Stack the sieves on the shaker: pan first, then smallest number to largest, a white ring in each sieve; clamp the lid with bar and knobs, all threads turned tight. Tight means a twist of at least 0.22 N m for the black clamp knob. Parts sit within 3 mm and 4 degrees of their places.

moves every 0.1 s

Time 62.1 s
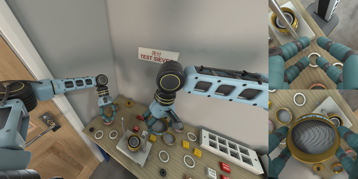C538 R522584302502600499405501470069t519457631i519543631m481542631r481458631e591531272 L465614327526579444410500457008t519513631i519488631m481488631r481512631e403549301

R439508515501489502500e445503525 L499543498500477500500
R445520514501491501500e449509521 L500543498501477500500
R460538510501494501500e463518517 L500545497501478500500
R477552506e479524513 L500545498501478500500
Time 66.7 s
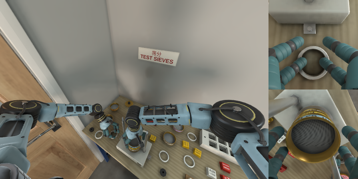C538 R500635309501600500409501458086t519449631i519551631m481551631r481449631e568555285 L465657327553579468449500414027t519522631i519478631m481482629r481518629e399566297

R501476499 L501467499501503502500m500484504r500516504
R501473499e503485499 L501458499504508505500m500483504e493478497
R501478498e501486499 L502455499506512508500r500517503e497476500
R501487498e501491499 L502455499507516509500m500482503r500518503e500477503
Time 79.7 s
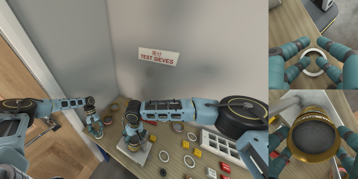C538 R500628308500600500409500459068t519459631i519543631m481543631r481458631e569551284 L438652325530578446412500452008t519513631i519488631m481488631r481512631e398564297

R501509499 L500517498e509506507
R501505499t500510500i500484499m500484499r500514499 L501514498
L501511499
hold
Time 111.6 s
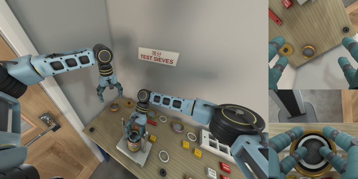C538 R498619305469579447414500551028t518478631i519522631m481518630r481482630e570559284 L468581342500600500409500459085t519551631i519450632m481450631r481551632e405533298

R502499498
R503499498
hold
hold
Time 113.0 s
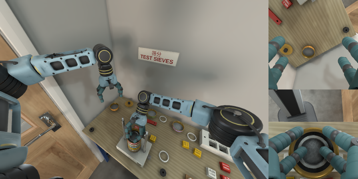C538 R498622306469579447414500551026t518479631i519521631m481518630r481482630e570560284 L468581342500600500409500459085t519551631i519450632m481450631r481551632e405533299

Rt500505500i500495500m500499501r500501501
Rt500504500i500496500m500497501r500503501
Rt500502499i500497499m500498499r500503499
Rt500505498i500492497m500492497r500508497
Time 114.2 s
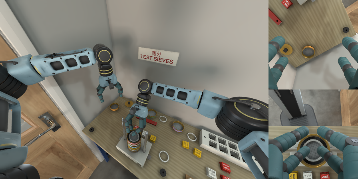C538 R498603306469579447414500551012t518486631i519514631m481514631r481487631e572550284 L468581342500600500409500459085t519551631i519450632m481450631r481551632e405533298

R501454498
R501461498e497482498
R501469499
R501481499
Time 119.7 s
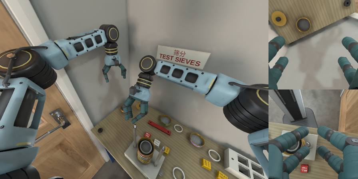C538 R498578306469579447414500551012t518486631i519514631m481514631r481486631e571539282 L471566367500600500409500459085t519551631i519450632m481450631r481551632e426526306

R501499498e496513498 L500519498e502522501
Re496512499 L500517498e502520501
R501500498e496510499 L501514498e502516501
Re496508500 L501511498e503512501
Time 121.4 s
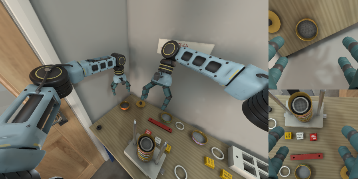C538 R525575325472589464421500561086t518448632i519551632m481551631r481449631e578535279 L477601376499600500408499461087t519552631i519449631m481449631r481551632e433542313

R540538526510507492500 L509561514
R538543524510507491500e512511499 L507557511
R535546522510507491500e510510499 L505552507501501499500
R534547522510508491500 L502543503
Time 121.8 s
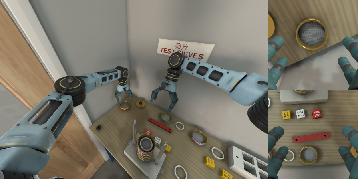C538 R538589335479595476426500568087t518448632i519551631m481551631r481449631e583539278 L479623380500600499407499463087t519552631i519449631m481449631r481551632e441554315

R533547522510508491500 L501534501501501500500
R533548522509507491500 L500520499
R532548522509507491500 L501509498
R531548521508507491500
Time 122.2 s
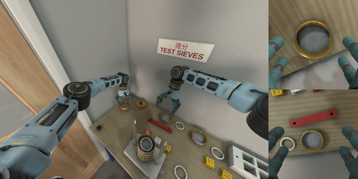C538 R550607344487598488433500574087t518448632i519551631m481551631r481449631e585545278 L479632381500600500407500464087t519552631i519449631m481449631r481551632e443559315

R529547520508506491500
R523546515507505492500e492519506
R516544511506505493500
R510538505505504494500
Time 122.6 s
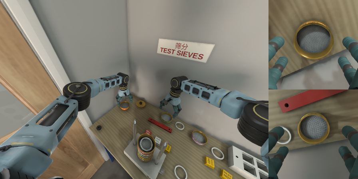C538 R560623350496600496439501579087t518448632i519551631m481551631r481449631e584552280 L480632381500600500407500464087t519552631i519449631m481449631r481551632e443559315

R504531502504503496500
R501519500
hold
R500502498
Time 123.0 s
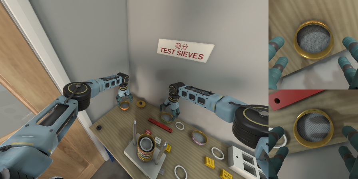C538 R561632351500600499441500580087t518448632i519551631m481551631r481449631e583556280 L480632381500600500407500464087t519552631i519449631m481449631r481551632e443559315

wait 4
L499499498
hold
hold
R500509499 L499499498
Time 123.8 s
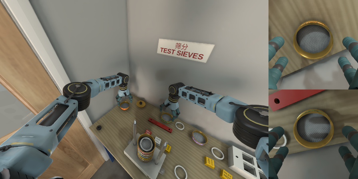C538 R561632351500600500441500580087t518448632i519551631m481551631r481449631e583556280 L479632381500600500407500464087t519552631i519449631m481449631r481551632e443559315

R500518499
R500523499
R500521499
R500518498
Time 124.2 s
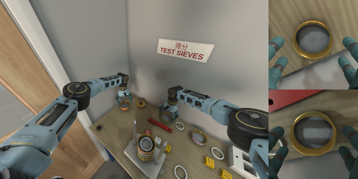C538 R561639351500600499441500580087t518448632i519551631m481551631r481449631e581560281 L479632381500600500407500464087t519552631i519449631m481449631r481551632e443559315

R500514498
hold
hold
hold
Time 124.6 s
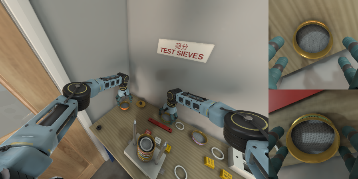C538 R561643351500600500441500580087t518448632i519551631m481551631r481449631e580563281 L479632381500600500407500464087t519552631i519449631m481449631r481551632e443559315

R500500498
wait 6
Rt500510499i500490499m500489500r500510499
hold
Rt500509500i500491500m500495500r500504500
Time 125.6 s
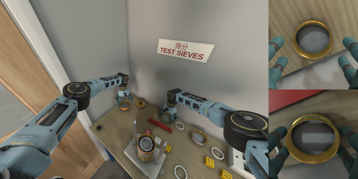C538 R561643351500600500441500580074t518455631i519545631m481545631r481455631e580563281 L479632381500600500407500464087t519552631i519449631m481449631r481551632e443559315

Rt500501500i500499500m500499500r500501500
Rt500504500i500494500m500493500r500507500
Rt500509500i500487500m500485500r500515500
Rt500512500i500482499m500480499r500519499
hold
R500491498i500483499r500517499
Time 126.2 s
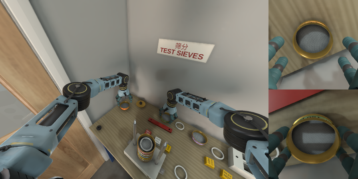C538 R561643351500600500441500580068t518458631i519542631m481543631r481458631e580563281 L479632381500600500407500464087t519552631i519449631m481449631r481551632e443559315

R500478498
R499462497500497499500e506476499
R497450495500492500500
R492444488500487500500
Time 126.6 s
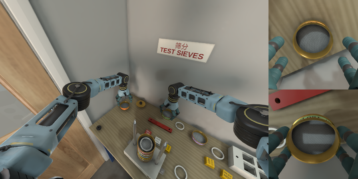C538 R560629350500600500436500577068t518458631i519542631m481543631r481458631e583555280 L479632381500600500407500464087t519552631i519449631m481449631r481551632e443559315

R486442481500483500500
R480444473500480500500e515465489
R475447467500478500500
R473450465499477500500
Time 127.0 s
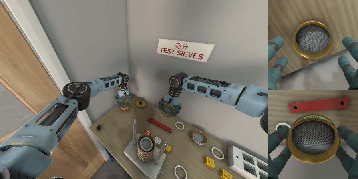C538 R553610341501600501419500559068t518458631i519542631m481543631r481458631e590542276 L479632381500600500407500464087t519552631i519449631m481449631r481551632e443559315

R472453464499477500500
R473454465499477500500
R473455465499477500500e502477490
R473455466499477500500e499478491
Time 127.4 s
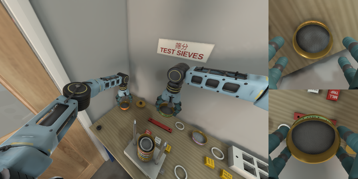C538 R543594329501600501406500534068t518458631i519542631m481543631r481458631e593534271 L479632381500600500407500464087t519552631i519449631m481449631r481551632e443559315

R473455466499477500500e498480492
R472456465499477500500e496481493
R471457463499476501500e495481493
R469460460499477501500
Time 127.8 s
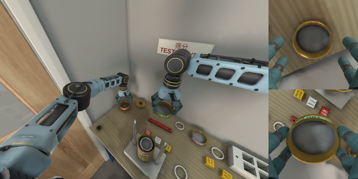C538 R533578317500600501400500506068t518458631i519542631m481543631r481458631e592526268 L479632381500600500407500464087t519552631i519449631m481449631r481551632e443559315

R466463456499477500500
R463471453499478500500
R461482450499479500500e486488500
R464502454499483500500e487493503
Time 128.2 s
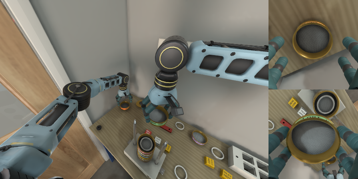C538 R520569301501600501402501480068t518458631i519542631m481543631r481458631e589520267 L479632381500600500407500464087t519552631i519449631m481449631r481551632e443559315

R471526463499489501500e490502507
R481544476499494501500e494511511
R491552488e498516512
R497550494
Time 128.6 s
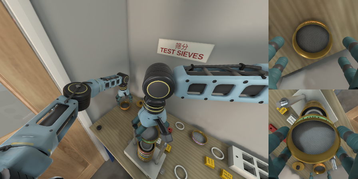C538 R514585293501600500404501473068t518458631i519542631m481543631r481458631e586522270 L479632381500600500407500464087t519552631i519449631m481449631r481551632e443560315

R500544497
R500537497
R500530498
R500521498
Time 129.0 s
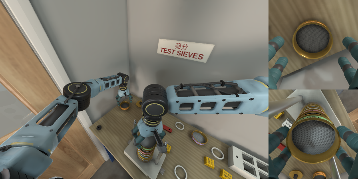C538 R514598293500600500404500473068t518458631i519542631m481543631r481458631e586528273 L479632381500600500407500464087t519552631i519449631m481449631r481551632e443560315

hold
R501503499
hold
hold
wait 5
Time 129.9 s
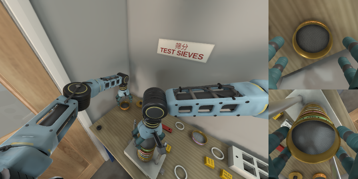C538 R514600293500600500404500473068t518458631i519542631m481543631r481458631e586529273 L479632381500600500407500464087t519552631i519449631m481449631r481551632e443560315

R501505500
R501510500
R501511500
R501509499e498501501
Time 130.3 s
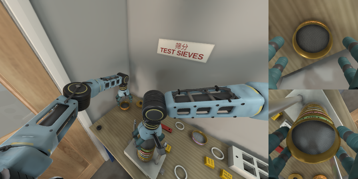C538 R514603293500600500404500473068t518458631i519542631m481543631r481458631e586530274 L479632381500600500407500464087t519552631i519449631m481449631r481551632e443560315

R500505499e498501501
Re499500500
hold
hold
hold
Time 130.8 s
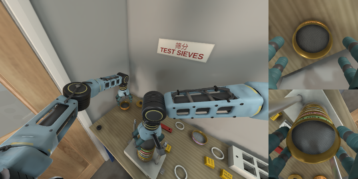C538 R514603293500600500404500472070t519457631i519543631m481543631r481457631e585530274 L479632381500600500407500464087t519552631i519449631m481449631r481551632e443559315

Rt500508499i500487499m500487499r500513499
Rt500503500i500496500m500495500r500504500
Rt500499500i500501500m500501500r500499500
Rt500497500i500503500m500503500r500497500
Rt500495500i500505500m500505500r500495500
Rt500492500i500508500m500508500r500492500
Rt500494500i500506500m500506500r500494500
Rt500497500m500503500
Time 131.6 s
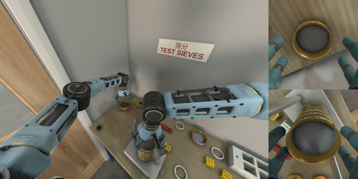C538 R514604293500600500404500473084t519450631i519550631m481550631r481451631e585530274 L479632381500600500407500464087t519552631i519449631m481449631r481551632e443559315

R501498498i500501500r500499500
R501490498
R501480499
R500474499
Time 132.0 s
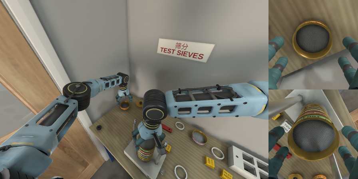C538 R514601293500600500404500473086t519449631i519551631m481551631r481450631e586529273 L479632381500600500407500464087t519552631i519449631m481449631r481551632e443559315

R500474499
R500483499
R500491499
hold
